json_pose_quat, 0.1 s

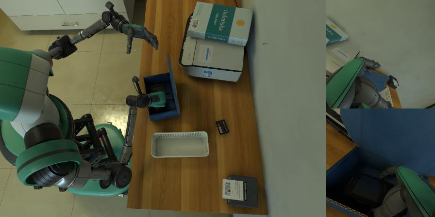R 542 -1 19, 11 32 -94, 96 -28 1, 85, tips 15 -2 125, 24 95 125, 7 103 125, -10 41 66, -21 39 60. L 540 95 327, -23 -96 -16, -97 23 0, 96, tips 15 12 123, 21 -106 124, 4 -106 125, -13 -107 122, -28 -104 102. Base. Camera 408 -508 1078, 11 38 -92, 89 -44 -8
{"right": {"position": [0.542, -0.001, 0.019], "rotation": [0.099, -0.788, -0.591, -0.143], "gripper": 0.085, "thumb": [0.015, -0.002, 0.125], "index": [0.024, 0.095, 0.125], "middle": [0.007, 0.103, 0.125], "ring": [-0.010, 0.041, 0.066], "little": [-0.021, 0.039, 0.060]}, "left": {"position": [0.540, 0.095, 0.327], "rotation": [0.508, 0.471, -0.597, 0.404], "gripper": 0.096, "thumb": [0.015, 0.012, 0.123], "index": [0.021, -0.106, 0.124], "middle": [0.004, -0.106, 0.125], "ring": [-0.013, -0.107, 0.122], "little": [-0.028, -0.104, 0.102]}, "base": [0.000, 0.000, 0.000]}

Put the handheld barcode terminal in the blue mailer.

{"right": {"position": [0.541, -0.001, 0.019], "rotation": [0.102, -0.788, -0.591, -0.140], "gripper": 0.083, "thumb": [0.015, -0.002, 0.124], "index": [0.024, 0.096, 0.125], "middle": [0.007, 0.097, 0.126]}}
